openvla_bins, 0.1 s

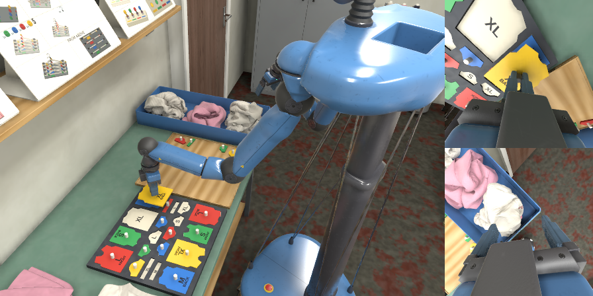R 217 -291 1807, -28 50 82, 80 -35 49, 94. L -273 172 1446, -2 79 62, -37 -58 72, 11. Base. Camera 1105, 2 -79 -62

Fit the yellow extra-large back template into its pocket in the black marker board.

128 128 128 128 128 128 255 119 139 115 128 128 128 0 128 128 128
